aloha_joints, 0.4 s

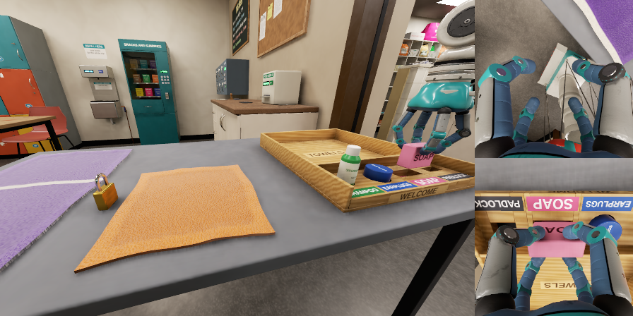R joints 53 128 -77 121 110 -60 -25, 246 -565 96, -1 1 -100, 88 47 -1, 34, tips 0 -23 123, 23 0 123, 0 24 123, -24 0 123. L joints 81 87 -63 126 -75 91 41, 367 320 170, 0 0 -100, 95 -31 0, 60, tips 0 37 123, 37 0 123, 0 -36 123, -37 0 123. Torso joints 356. Base. Camera 157 -48 204, 80 -48 -37, -52 -86 0
[1.408, 1.515, -1.093, 2.203, -1.315, 1.580, 0.708, 0.48, 0.000, 0.037, 0.123, 0.037, 0.000, 0.123, 0.000, -0.036, 0.123, -0.037, 0.000, 0.123, 0.932, 2.242, -1.339, 2.107, 1.911, -1.054, -0.443, 0.27, 0.000, -0.023, 0.123, 0.023, 0.000, 0.123, 0.000, 0.024, 0.123, -0.024, 0.000, 0.123, 0.356, 0.000, 0.000, 0.000]

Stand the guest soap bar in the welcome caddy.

[1.407, 1.515, -1.093, 2.203, -1.315, 1.579, 0.707, 0.47, 0.000, 0.038, 0.123, 0.037, 0.000, 0.123, 0.000, -0.036, 0.123, -0.036, 0.000, 0.123, 0.911, 2.219, -1.362, 2.113, 1.879, -1.008, -0.424, 0.15, 0.000, -0.012, 0.118, 0.008, 0.000, 0.116, 0.000, 0.008, 0.116, -0.009, 0.000, 0.116, 0.356, 0.000, 0.000, 0.000]
